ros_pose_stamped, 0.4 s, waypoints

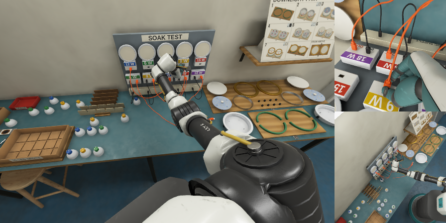R 613 -578 245, 46 -89 -8, -6 5 -100, 0, tips 16 38 123, 16 57 126, 7 45 63, -10 43 56, -22 42 51. Base. Head -36 50. Camera 52 -47 717, 52 -38 -76, -59 -81 0
pose: {position: {x: 0.6128, y: -0.5778, z: 0.2449}, orientation: {x: -0.184, y: 0.710, z: -0.663, w: 0.151}}
gripper: {position: 0.0000}
thumb: {thumb_x: 0.0165, thumb_y: 0.0383, thumb_z: 0.1235}
index: {index_x: 0.0162, index_y: 0.0566, index_z: 0.1259}
middle: {middle_x: 0.0066, middle_y: 0.0450, middle_z: 0.0630}
ring: {ring_x: -0.0100, ring_y: 0.0431, ring_z: 0.0561}
little: {little_x: -0.0218, little_y: 0.0420, little_z: 0.0511}
base: {forward: 0.0000, left: 0.0000, turn_left: 0.000}
head: {pan: -0.629, tilt: 0.868}

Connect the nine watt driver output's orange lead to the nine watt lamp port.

pose: {position: {x: 0.6157, y: -0.5841, z: 0.2480}, orientation: {x: -0.173, y: 0.721, z: -0.649, w: 0.169}}
thumb: {thumb_x: 0.0175, thumb_y: 0.0658, thumb_z: 0.1100}
index: {index_x: 0.0222, index_y: 0.0251, index_z: 0.1094}
middle: {middle_x: 0.0065, middle_y: 0.0450, middle_z: 0.0635}
ring: {ring_x: -0.0101, ring_y: 0.0432, ring_z: 0.0563}
little: {little_x: -0.0214, little_y: 0.0421, little_z: 0.0512}
